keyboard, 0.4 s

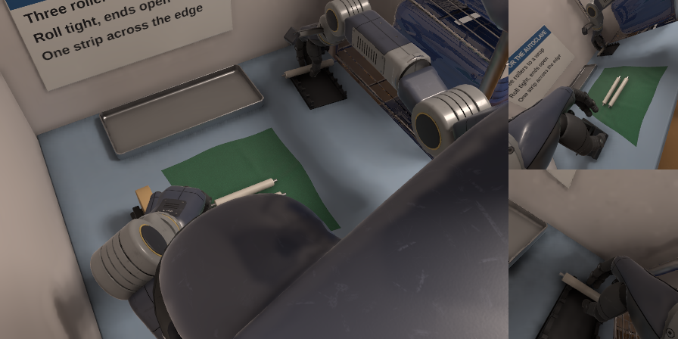R 102 767 913, 0 100 0, -35 0 94, 27, tips 15 26 124, 24 68 125, 6 68 125, -10 40 66, -22 39 60. L -112 670 412, 2 98 18, -16 18 -97, 40, tips 15 -19 124, 23 -74 125, 6 -74 125, -10 -40 66, -22 -39 59. Base. Camera 1643, -3 78 62, 100 3 0

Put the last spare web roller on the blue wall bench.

R> x10 thumb 0 5 0 index 0 -5 0 middle 0 -5 0
